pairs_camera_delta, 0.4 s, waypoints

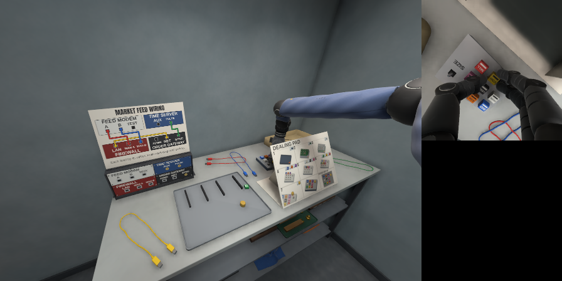R 414 128 922, 1 88 47, -52 41 -75, 18, tips 0 -21 176, 15 19 177, -15 21 178. Base. Camera 595, 0 -89 -46

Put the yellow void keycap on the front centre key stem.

position x=+0 y=-8 z=-4 rotation rx=+0.0 ry=-0.4 rz=-0.1 grip=+4 thumb thumb_x=+0 thumb_y=-4 thumb_z=+1 index index_x=+0 index_y=+1 index_z=+0 middle middle_x=+0 middle_y=+0 middle_z=+0 | base forward=+0 left=+0 turn_left=+0.0
